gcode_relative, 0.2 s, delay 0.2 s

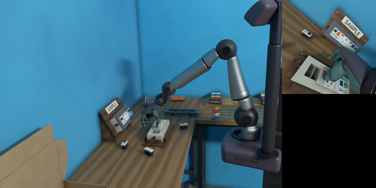R 543 120 871, -1 1 -100, 97 24 -1, 37, tips 15 10 124, 15 81 125, 6 43 74, -10 40 66, -21 40 59. Base. Camera -152 1365 1465, 49 -83 -28, -87 -49 -7

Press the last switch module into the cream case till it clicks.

G91 G1 X-3.0 Y-5.2 Z21.3 A-0.3 B-0.3 C0.3 S31.2
M100 (thumb) -0.9 0.3 0.2
